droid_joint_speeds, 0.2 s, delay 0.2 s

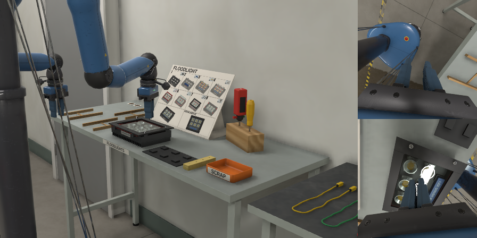R joints -22 5 93 -1 -98 -97, 442 -71 107, 1 -1 -100, -87 -49 0, 8. L joints 9 -43 127 0 -84 -84, 170 230 98, 0 0 -100, 97 25 0, 28. Torso joints 816. Base. Camera -592 -1504 557, 62 74 -26, 77 -64 0

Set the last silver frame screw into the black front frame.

[-0.37, 0.46, -0.62, 0.00, 0.16, 0.37, 1.00, 0.00, 0.00, 0.00, 0.00, 0.00, 0.00, 0.70, 0.000, 0.000, 0.000, 0.00]
